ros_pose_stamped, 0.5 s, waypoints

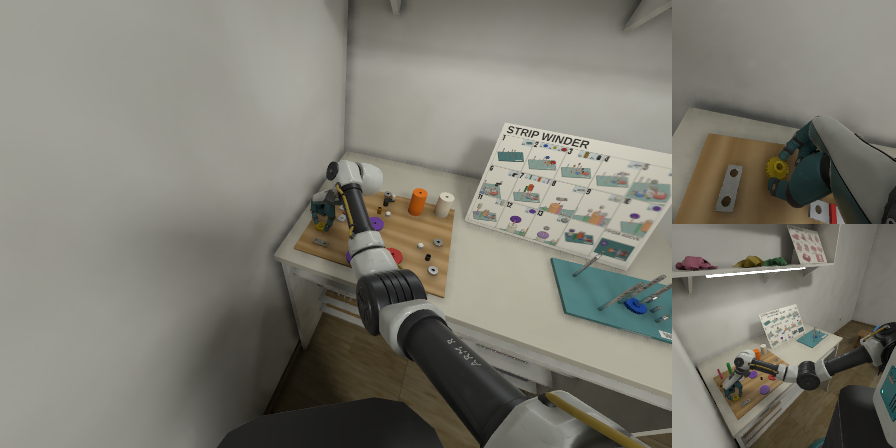R 652 -49 23, -13 16 -98, 77 64 0, 15, tips 15 24 125, 15 65 126, 7 44 68, -10 41 61, -21 40 55. Base. Head -8 43. Camera 102 -14 598, 68 -10 -72, -14 -99 1
pose: {position: {x: 0.6515, y: -0.0492, z: 0.0232}, orientation: {x: -0.424, y: -0.899, z: -0.045, w: 0.095}}
gripper: {position: 0.0149}
thumb: {thumb_x: 0.0151, thumb_y: 0.0241, thumb_z: 0.1248}
index: {index_x: 0.0151, index_y: 0.0645, index_z: 0.1256}
middle: {middle_x: 0.0068, middle_y: 0.0436, middle_z: 0.0685}
ring: {ring_x: -0.0097, ring_y: 0.0405, ring_z: 0.0608}
little: {little_x: -0.0208, little_y: 0.0397, little_z: 0.0552}
base: {forward: 0.0000, left: 0.0000, turn_left: 0.000}
head: {pan: -0.141, tilt: 0.752}

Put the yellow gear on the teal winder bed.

pose: {position: {x: 0.6359, y: -0.0999, z: 0.0756}, orientation: {x: -0.424, y: -0.899, z: -0.047, w: 0.095}}
gripper: {position: 0.0000}
thumb: {thumb_x: 0.0164, thumb_y: 0.0307, thumb_z: 0.1236}
index: {index_x: 0.0161, index_y: 0.0599, index_z: 0.1247}
middle: {middle_x: 0.0069, middle_y: 0.0446, middle_z: 0.0659}
ring: {ring_x: -0.0097, ring_y: 0.0424, ring_z: 0.0586}
little: {little_x: -0.0212, little_y: 0.0409, little_z: 0.0526}
